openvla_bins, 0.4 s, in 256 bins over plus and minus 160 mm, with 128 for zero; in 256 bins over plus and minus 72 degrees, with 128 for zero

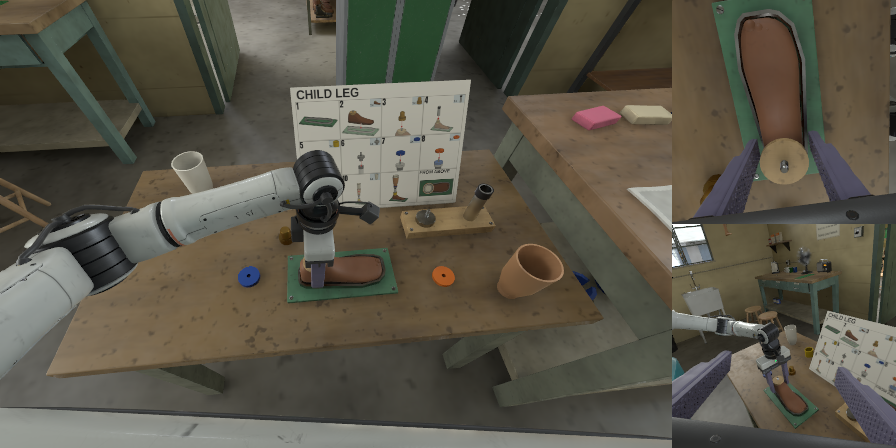R 339 -51 222, -86 -16 48, 50 -46 74, 128. L -41 92 595, -6 60 80, 10 80 -60, 61. Base. Head 2 53. Camera 577, 0 -61 -79

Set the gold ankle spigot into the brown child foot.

128 128 128 128 128 128 255 128 127 126 128 128 128 140 128 128 128 128 128
